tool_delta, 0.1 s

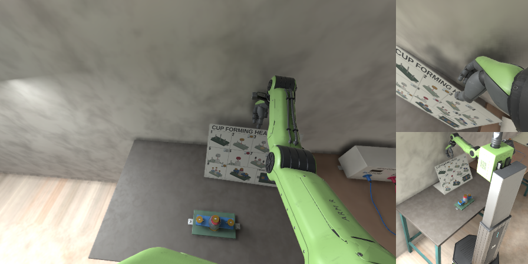R 265 571 503, -3 94 -34, 7 34 94, 30, tips 15 25 125, 24 69 125, 6 69 125, -10 40 66. Base. Camera 868, 0 78 62, 100 0 0

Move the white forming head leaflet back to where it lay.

R500500499497500500519t500488500i500513500m500513500r500500499 B500500500
